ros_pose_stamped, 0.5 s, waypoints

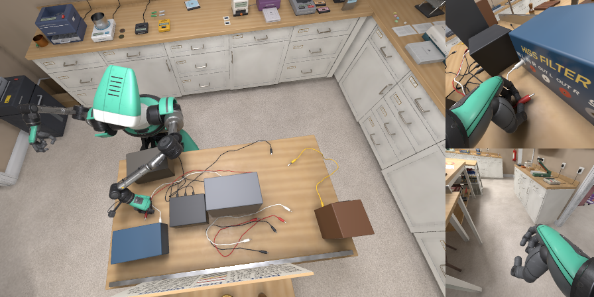R 251 -463 155, 28 40 -87, 82 -58 0, 14, tips 17 27 106, 18 67 108, 6 43 74, -10 40 66, -21 39 60. L 645 40 6, 27 -7 -96, -20 -98 2, 0, tips 19 -36 106, 19 -57 109, 7 -45 63, -10 -43 56, -22 -42 51. Base. Camera 838 490 1110, -43 0 -90, 11 99 -5
right_pose: {position: {x: 0.2509, y: -0.4627, z: 0.1547}, orientation: {x: -0.859, y: -0.447, z: -0.223, w: 0.114}}
right_gripper: {position: 0.0139}
right_thumb: {thumb_x: 0.0169, thumb_y: 0.0265, thumb_z: 0.1059}
right_index: {index_x: 0.0175, index_y: 0.0675, index_z: 0.1078}
right_middle: {middle_x: 0.0065, middle_y: 0.0433, middle_z: 0.0741}
right_ring: {ring_x: -0.0096, ring_y: 0.0402, ring_z: 0.0661}
right_little: {little_x: -0.0214, little_y: 0.0392, little_z: 0.0599}
left_pose: {position: {x: 0.6452, y: 0.0404, z: 0.0059}, orientation: {x: 0.985, y: -0.097, z: 0.137, w: 0.023}}
left_gripper: {position: 0.0000}
left_thumb: {thumb_x: 0.0190, thumb_y: -0.0362, thumb_z: 0.1064}
left_index: {index_x: 0.0186, index_y: -0.0569, index_z: 0.1086}
left_middle: {middle_x: 0.0067, middle_y: -0.0447, middle_z: 0.0627}
left_ring: {ring_x: -0.0098, ring_y: -0.0429, ring_z: 0.0556}
left_little: {little_x: -0.0218, little_y: -0.0418, little_z: 0.0507}
base: {forward: 0.0000, left: 0.0000, turn_left: 0.000}

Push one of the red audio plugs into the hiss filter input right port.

right_pose: {position: {x: 0.2510, y: -0.4623, z: 0.1549}, orientation: {x: -0.859, y: -0.447, z: -0.223, w: 0.114}}
right_gripper: {position: 0.0142}
right_thumb: {thumb_x: 0.0170, thumb_y: 0.0265, thumb_z: 0.1059}
right_index: {index_x: 0.0173, index_y: 0.0679, index_z: 0.1077}
right_middle: {middle_x: 0.0065, middle_y: 0.0433, middle_z: 0.0735}
right_ring: {ring_x: -0.0096, ring_y: 0.0402, ring_z: 0.0657}
right_little: {little_x: -0.0213, little_y: 0.0389, little_z: 0.0594}
left_pose: {position: {x: 0.6557, y: 0.0334, z: -0.0058}, orientation: {x: 0.981, y: -0.097, z: 0.168, w: 0.027}}
left_thumb: {thumb_x: 0.0224, thumb_y: -0.0604, thumb_z: 0.0890}
left_index: {index_x: 0.0235, index_y: -0.0345, index_z: 0.0922}
left_middle: {middle_x: 0.0067, middle_y: -0.0452, middle_z: 0.0624}
left_ring: {ring_x: -0.0099, ring_y: -0.0429, ring_z: 0.0554}
left_little: {little_x: -0.0222, little_y: -0.0417, little_z: 0.0510}
base: {forward: 0.0000, left: -0.0001, turn_left: 0.000}
